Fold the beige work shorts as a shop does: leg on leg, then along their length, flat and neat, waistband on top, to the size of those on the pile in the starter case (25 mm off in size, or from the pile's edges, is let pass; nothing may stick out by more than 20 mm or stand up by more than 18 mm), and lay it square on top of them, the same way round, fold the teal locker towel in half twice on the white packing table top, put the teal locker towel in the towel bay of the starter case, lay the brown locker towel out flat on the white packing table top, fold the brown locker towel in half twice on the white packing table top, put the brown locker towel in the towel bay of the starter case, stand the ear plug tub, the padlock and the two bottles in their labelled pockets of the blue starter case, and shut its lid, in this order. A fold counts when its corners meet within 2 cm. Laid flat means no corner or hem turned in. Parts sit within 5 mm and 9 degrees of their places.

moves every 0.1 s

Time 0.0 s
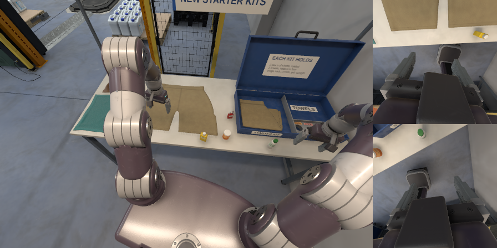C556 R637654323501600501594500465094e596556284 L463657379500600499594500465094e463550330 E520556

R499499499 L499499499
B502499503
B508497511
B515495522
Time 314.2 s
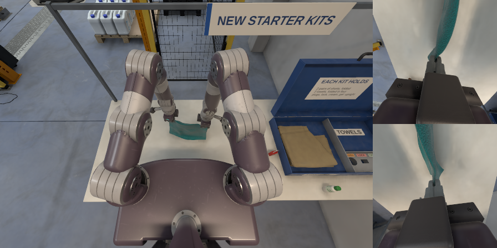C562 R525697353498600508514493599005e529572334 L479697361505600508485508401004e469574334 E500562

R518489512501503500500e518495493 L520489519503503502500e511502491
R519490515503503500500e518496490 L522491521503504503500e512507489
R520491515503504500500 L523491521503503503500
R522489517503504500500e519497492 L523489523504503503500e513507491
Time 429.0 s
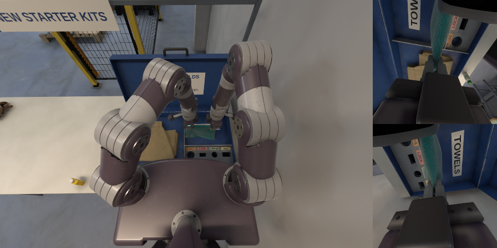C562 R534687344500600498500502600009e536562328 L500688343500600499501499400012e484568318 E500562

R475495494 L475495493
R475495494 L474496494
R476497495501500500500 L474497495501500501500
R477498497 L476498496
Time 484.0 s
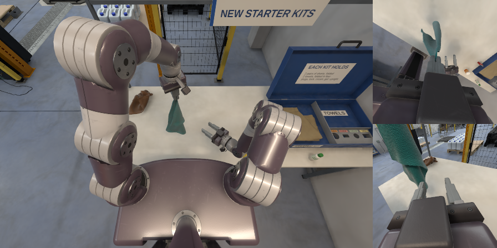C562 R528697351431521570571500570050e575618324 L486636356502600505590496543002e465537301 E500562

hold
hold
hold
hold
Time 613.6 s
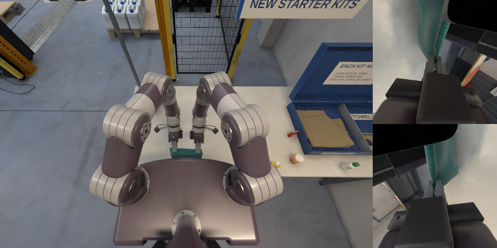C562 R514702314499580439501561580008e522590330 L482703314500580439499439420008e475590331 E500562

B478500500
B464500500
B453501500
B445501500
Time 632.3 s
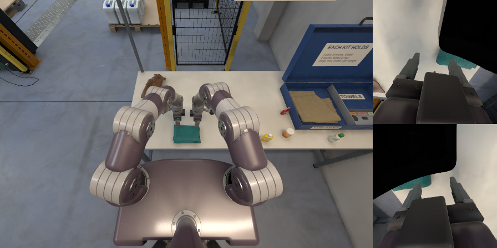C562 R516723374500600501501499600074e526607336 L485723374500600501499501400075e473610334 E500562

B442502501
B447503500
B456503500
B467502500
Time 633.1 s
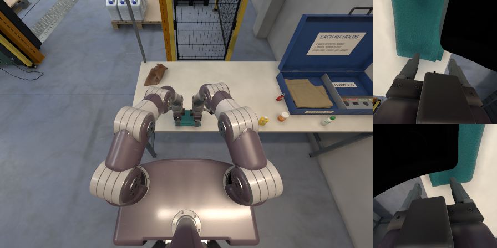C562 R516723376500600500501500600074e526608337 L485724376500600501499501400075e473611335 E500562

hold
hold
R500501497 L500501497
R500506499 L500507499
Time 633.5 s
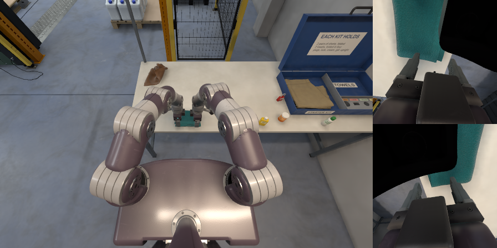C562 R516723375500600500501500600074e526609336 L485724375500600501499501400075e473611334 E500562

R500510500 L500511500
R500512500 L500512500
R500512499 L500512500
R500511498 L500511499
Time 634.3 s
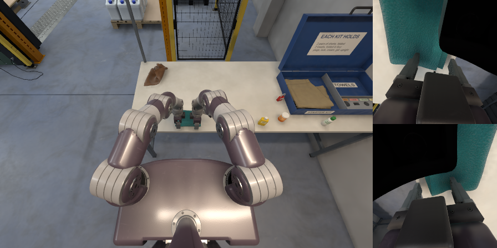C562 R516732375500600500501500600074e526618336 L485733375500600500499500400075e473620334 E500562

hold
hold
R500500494 L500499494
R500500489 L500499489
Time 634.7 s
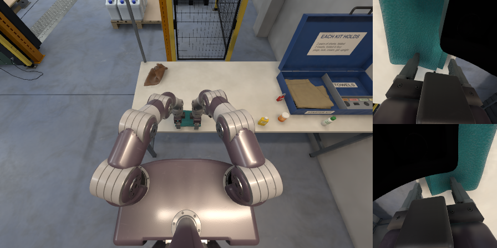C562 R516732374500600501501499600074e526617336 L485733374500600501499501400075e473620334 E500562

R501500486 L500499486
R501500484 L500500484
R500500483 L500500483
R499500483 L500500483
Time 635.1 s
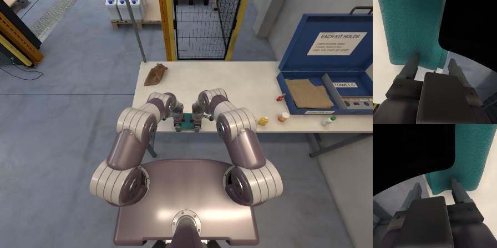C562 R516733368500600501501499600074e525614335 L485734368500600501499501400075e474616333 E500562

R500500483 L500499484
R500500484 L500499484499500500500
R500500485 L500500485
R500500486 L500500487
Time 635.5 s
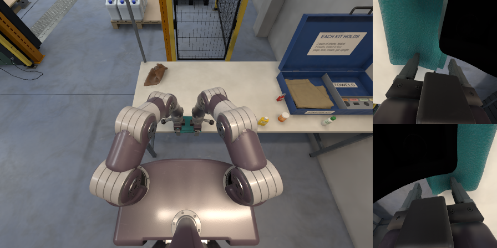C562 R516733362500600501501499600074e524611334 L485733362500600501499501400075e475613331 E500562

R500500489 L500500489
R500499491 L500499491
R500499494 L500499494
R500497497 L500497496
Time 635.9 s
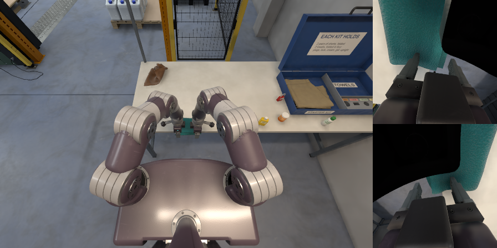C562 R516733359500600501501499600074e523610334 L485733358500600501499501400075e475612330 E500562

R500493498 L500493498
R500489498 L500490498
R501488498 L499489498
R501488498 L499488498
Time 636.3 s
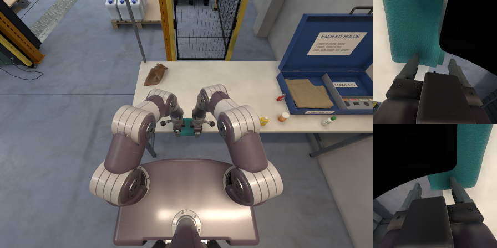C562 R516729358500600501501499600074e524606333 L485730358500600500499500400075e475608330 E500562

R502489498 L499489498
R502490499 L499491497
R503491499 L499492498
R503491499 L500493498
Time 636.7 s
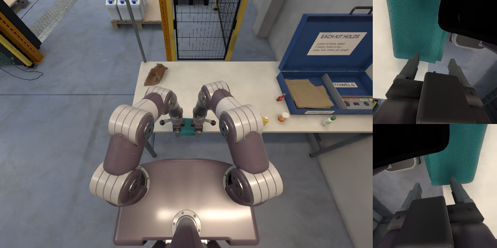C562 R517725358500600501501499600074e524602333 L485726357500600500499500400075e475604330 E500562

L500495498
hold
hold
hold
R500498499 L499500499506500498496
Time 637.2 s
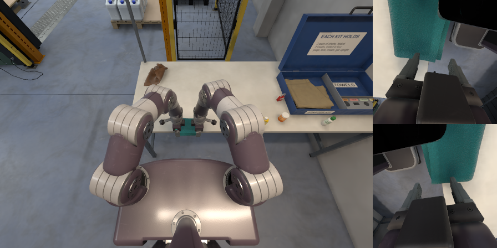C562 R518724357500600500501500600074e525601333 L485725357500600500499500400075e475603330 E500562

R501498499 L499500498512500496492
R502498499 L498499497514500495500e494497486
R502498499500500500497 L499499497514500495496
R502497499 L499499497514500496500
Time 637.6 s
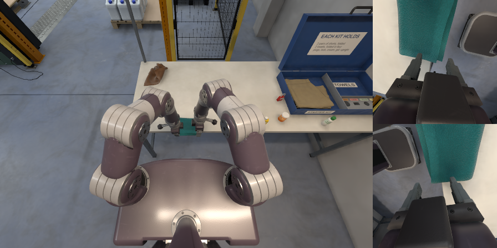C562 R518723358500600500501500600073e525600333 L484725356507598519500519402063e473602325 E500562

R502498499500500500497 L500500497513500496496
R502499499 L503500496510501495500
R502498499 L501499497509500496500
L497499499508499498500
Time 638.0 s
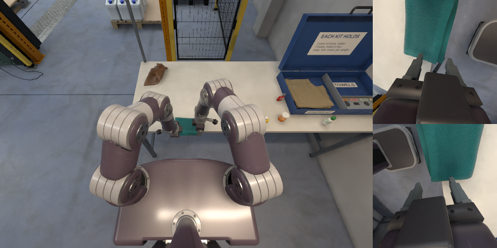C562 R519722358500600500501500600070e526599333 L484725355513593535501535406059e472603322 E500562

R501498498 L497500499509500498496
R502498499 L498500498511500497500
R503497499500500500496 L499499497512500496500
R503497499 L500500497511500498500
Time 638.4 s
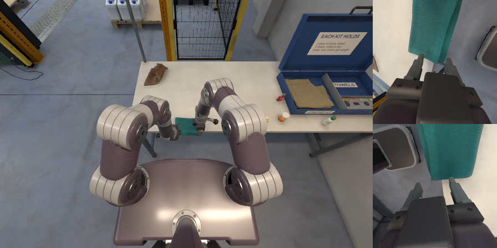C562 R520721357500600500501500600066e526599333 L483725355517586549504549413055e471606319 E500562

R503497499500500500497 L500500497509499501494
R503497500 L500500497509498502500
R503497499 L500501496510498502496
R504497499 L500501496512498502500
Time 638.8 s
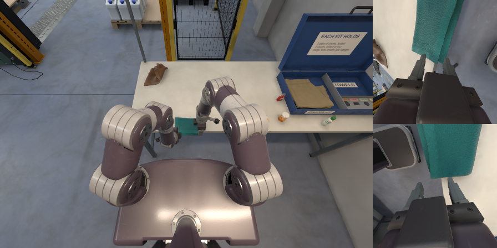C562 R521720358500600500501500600063e527598333 L483725354514578561504561421045e474611316 E500562

R503497499500500500496 L500501496513498503495
R503497499 L499501495514498503500
R503497499 L499501495515498503496
R502497499 L499501495515498503500
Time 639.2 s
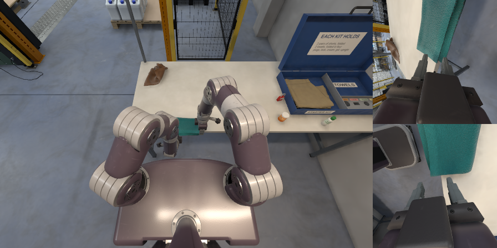C562 R523719358500600500501500600059e528597334 L483726353509564576503576435036e479620311 E500562

R502498499 L500501495513498502500e505522478
L500500496
hold
R500498500500500500497 L499500499502500501496
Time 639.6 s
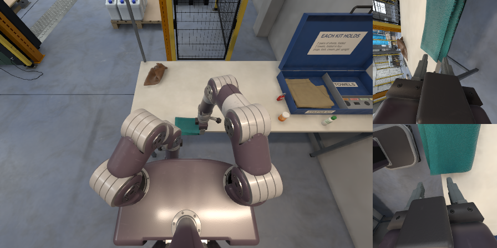C562 R523718358500600500501500600059e529596334 L482725352506555583503583445036e481624305 E500562

R501498500 L499501498507499502500
R502498499 L500500497510498502500
hold
R500499499 L500499499500500500500
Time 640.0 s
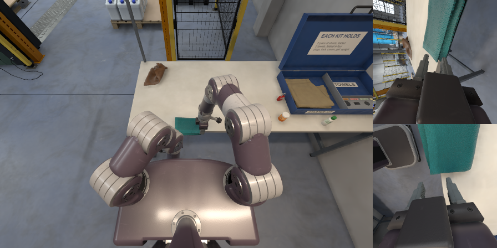C562 R524718358500600500501500600056e529595333 L482726351504548587502587451032e482629303 E500562

hold
hold
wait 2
L500499499
hold
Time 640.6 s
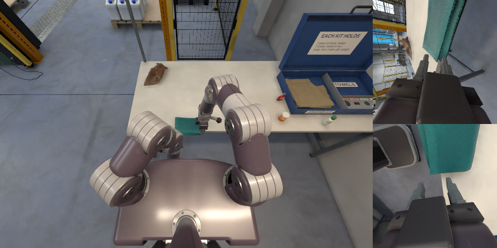C562 R524718358500600500501500600056e529595334 L482726351504548587502587451032e482629303 E500562

hold
hold
Le502501504
Le505501507
Re500500501 Le508501511
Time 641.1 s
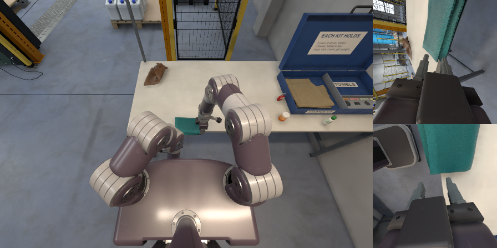C562 R524717358500600500501500600056e529595333 L482725351504549587502587451032e483628304 E500562

hold
hold
hold
hold
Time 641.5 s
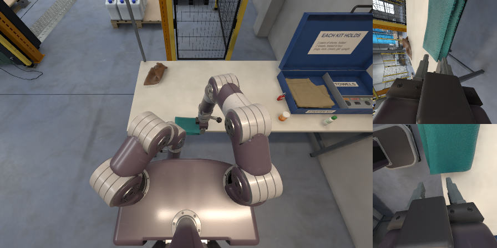C562 R524717358500600500501500600056e529594334 L482725351504548587502587451032e485628306 E500562

B498500500
B488500500
B474500500
B466500500
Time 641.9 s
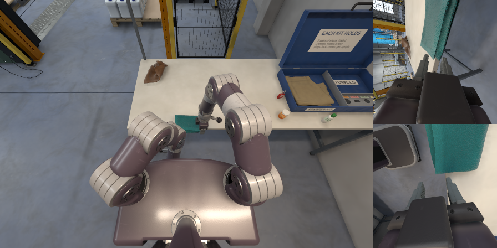C562 R524718356500600499501501600056e529594333 L482725349504549587502587451032e485628305 E500562

B469500501
B482500501
hold
hold
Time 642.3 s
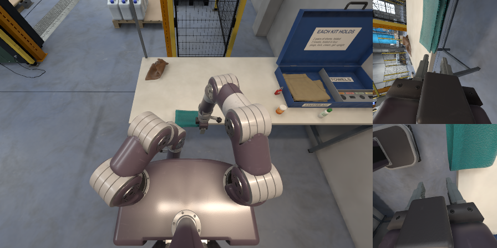C561 R524717359500600500501500600056e529595336 L482724353504548588502588452032e485628308 E500562

hold
hold
hold
hold
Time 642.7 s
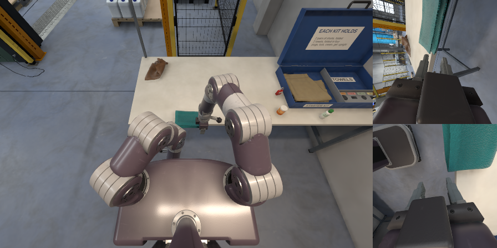C562 R524717358500600500501500600056e529594334 L482725351504548587502587451032e485628306 E500562

hold
hold
hold
L500497508502500500500
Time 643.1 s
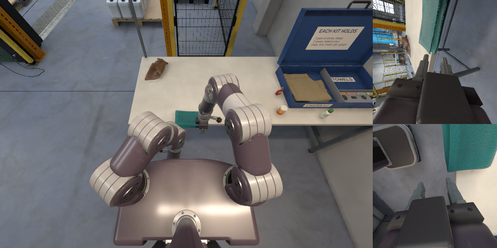C562 R524717358500600500501500600056e529594333 L482725352504548587502587452032e485628306 E500562

L500494517505499501496
L500494525507499502500
L500494531508499502500
L500495534508499501500
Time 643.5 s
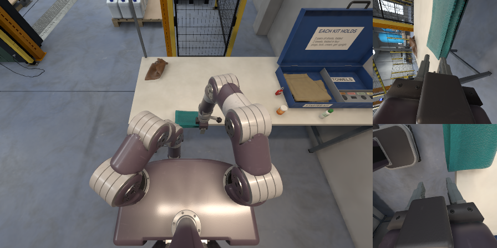C562 R524717358500600500501500600056e529594334 L483723364502539592500592461028e482631310 E500562

L500497535507499501500
L500499536
L500501534501500501497
L499506522
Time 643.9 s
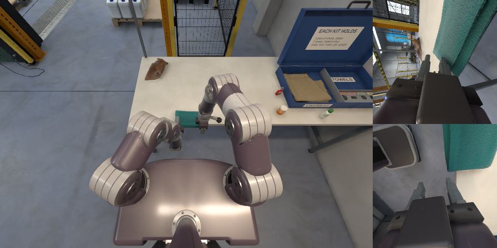C562 R524717358500600500501500600056e529594333 L483724380501534594499594466025e478635315 E500562

L500510509500500500500
L500507501
hold
hold
hold
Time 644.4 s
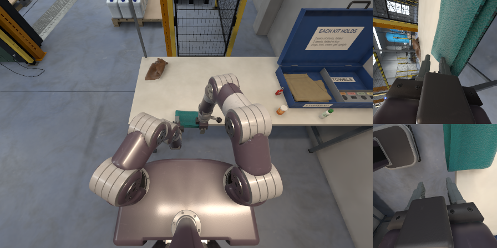C562 R524717358500600500501500600056e529594334 L483726381501534594499594466025e477638315 E500562

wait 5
L499499498
L499499497
L500500496
L500500496
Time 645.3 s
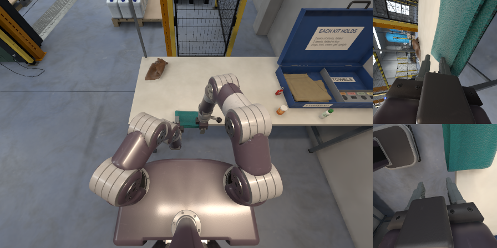C562 R524717358500600500501500600056e529594334 L483726380501534594499594466025e477638315 E500562

L500499496
L500498496
L499495496
L498492495
